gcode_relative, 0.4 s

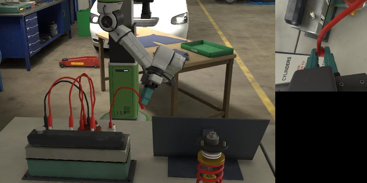R 809 209 1012, 47 -35 -81, -85 -44 -30, 17. Base. Camera 2138 318 1578, -93 -9 -36, -9 100 -1

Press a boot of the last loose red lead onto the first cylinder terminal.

G91 G1 X56.8 Y-73.6 Z-9.3 A-14.0 B-5.9 C3.1 S0.0
